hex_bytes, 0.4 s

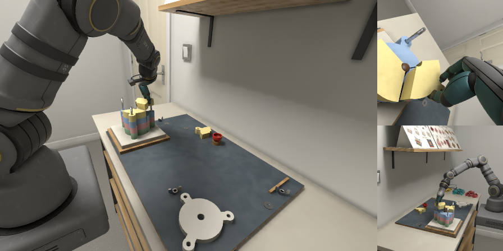R -163 238 703, 18 97 13, -54 -1 84, 7, tips 14 26 104, 14 54 105, 5 37 53. Base. Camera 409, 2 45 90, 100 -5 0

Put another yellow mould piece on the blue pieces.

8077FC8267EA7F97A9FFF800800800800800800800800800800800800
